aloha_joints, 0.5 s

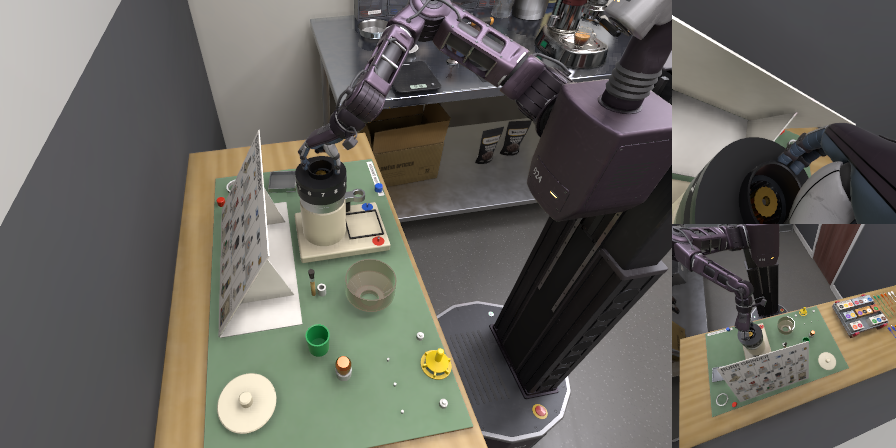R joints 122 41 -131 106 70 -67 96, 551 -210 1061, -1 -1 -100, 88 -47 0, 64, tips 14 1 105, 20 78 105, 5 77 105, -8 35 48, -18 35 43. Torso joints 703. Base. Camera 637 539 1665, -11 -68 -73, -98 18 -2
[2.137, 0.718, -2.281, 1.845, 1.216, -1.166, 1.675, 0.79, 0.014, 0.001, 0.105, 0.020, 0.078, 0.105, 0.005, 0.077, 0.105, -0.008, 0.035, 0.048, -0.018, 0.035, 0.043, 0.703, 0.000, 0.000, 0.000]

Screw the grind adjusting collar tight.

[2.007, 0.969, -2.097, 1.726, 1.622, -0.759, 0.275, 0.76, 0.013, 0.001, 0.105, 0.020, 0.076, 0.105, 0.005, 0.076, 0.105, -0.008, 0.034, 0.055, -0.018, 0.034, 0.046, 0.703, 0.000, 0.000, 0.000]
